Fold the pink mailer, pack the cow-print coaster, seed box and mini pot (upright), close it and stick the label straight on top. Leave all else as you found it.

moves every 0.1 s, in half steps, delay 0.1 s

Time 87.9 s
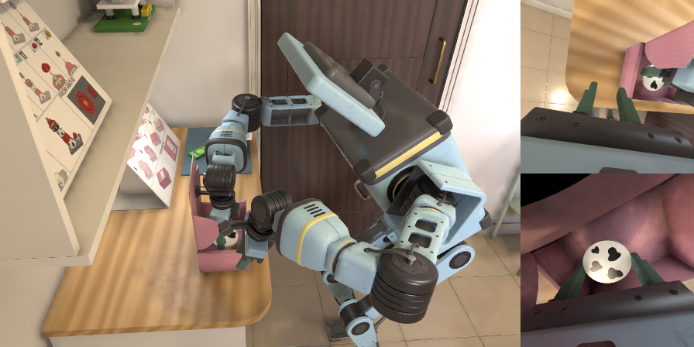C536 R475720472500600500515500599078e490657547 L488697432465592518497480598035e561643367

R500528502
R500510502
hold
hold
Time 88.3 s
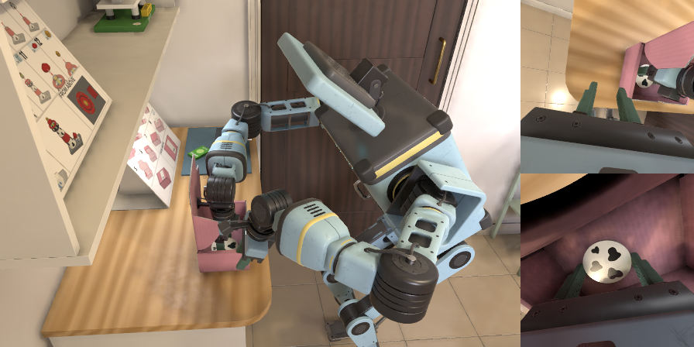C536 R475728472500600500514500599078e490661547 L488697432465592518497480598035e561643367

R500502500500500500511
hold
hold
hold
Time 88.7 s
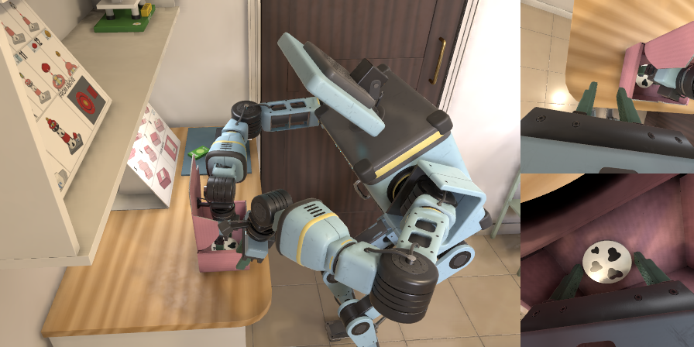C536 R475729472500600500515500599089e490661547 L488697432465592518497480598035e561643367

R500474500
R502428500
R503398505e501442508
R504392511e502440513
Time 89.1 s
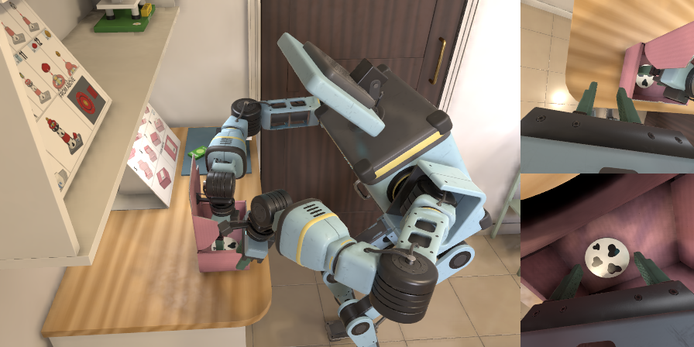C536 R475721472500600500515500599089e490658547 L488697432465592518497480598035e561643367

R505414542500490500480e498456542
R504448590500472500500e495470593
R502476622500462498500
R503490631500460498500
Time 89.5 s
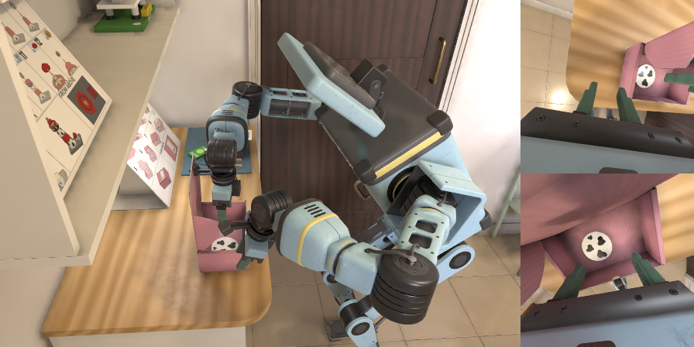C536 R476703482499600500504500600074e489647559 L488697432465592518497480598035e561642367

R501496630502458498500
R496498631502458498500e524506622
R486500632502462500500e537504619
R474500631502468502500e543506610
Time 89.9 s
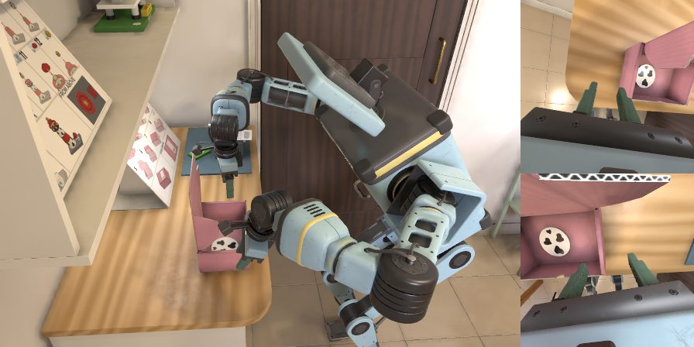C536 R476701511500600500473500596069e493648586 L488697432465592518497480598035e561643367

R464502628504474503500e546512596
R455504624504478503500e546512582
R447506621504478503500e546512571
R443504622505478505500e544510561
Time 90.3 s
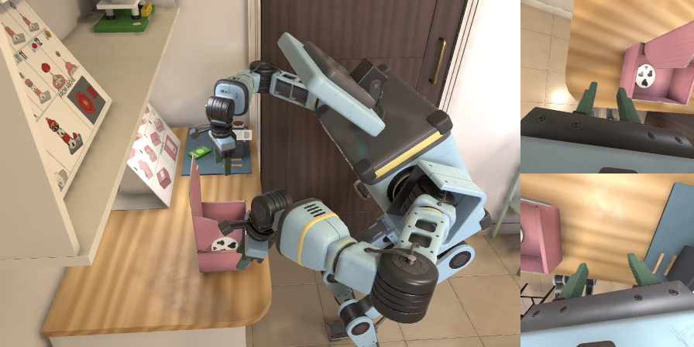C536 R468701540498600501454498589069e503651609 L488697432465592518497480598035e561643367

R445504620505480505500e543510555
R445504620503480505500e540510546
R445504620503478505500e536508539
R444504620505478507500
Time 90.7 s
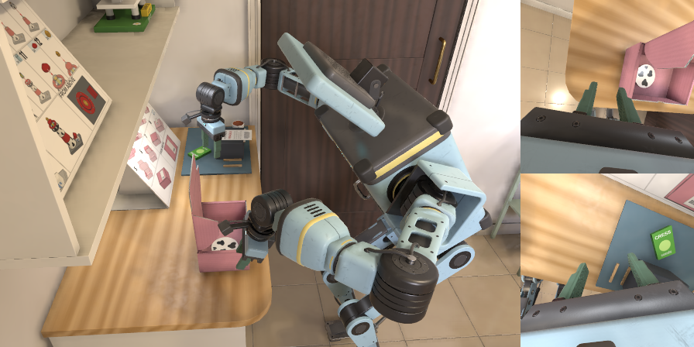C536 R456702567494600503440494580069e512653621 L488697432465592518497480598035e561643367

R444504620505480507500
R446506620503480505500
R456504594503484505500
R480502543502492502500
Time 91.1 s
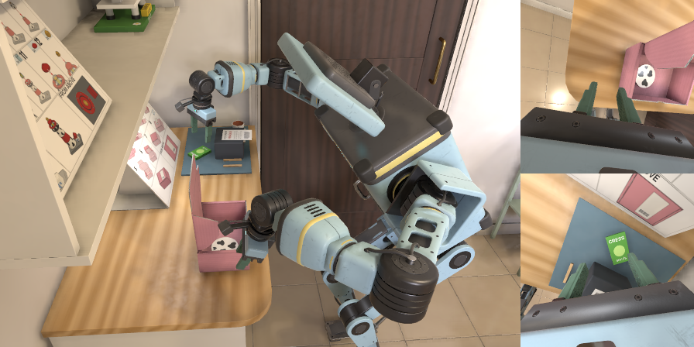C536 R444703594490599504429490569069e518655626 L488697432465592518497480598035e561643367

R495500505
hold
hold
hold
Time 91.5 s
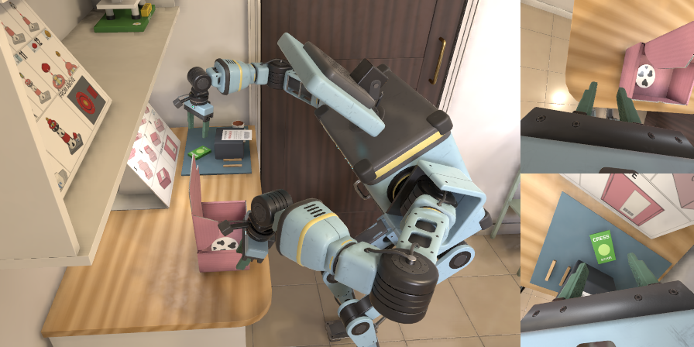C536 R441704599489599504426489567069e518656626 L488697432465592518497480598035e561643367

hold
R498500498
hold
hold
hold
